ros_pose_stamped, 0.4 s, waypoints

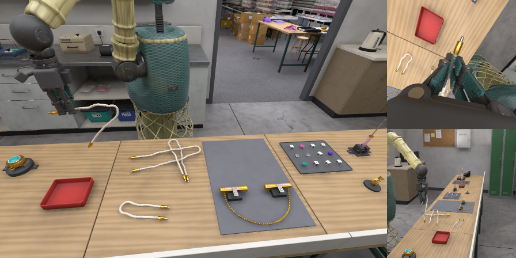R 453 -495 289, -1 -1 -100, -97 22 1, 7. Base. Camera 1123 -371 625, -69 39 -61, 47 88 2
pose: {position: {x: 0.4530, y: -0.4947, z: 0.2893}, orientation: {x: 0.624, y: -0.782, z: 0.001, w: 0.009}}
gripper: {position: 0.0069}
base: {forward: 0.0000, left: 0.0000, turn_left: 0.000}

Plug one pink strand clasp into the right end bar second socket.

pose: {position: {x: 0.4529, y: -0.4946, z: 0.2895}, orientation: {x: 0.624, y: -0.782, z: 0.001, w: 0.009}}
gripper: {position: 0.0004}
base: {forward: -0.0001, left: 0.0000, turn_left: 0.000}
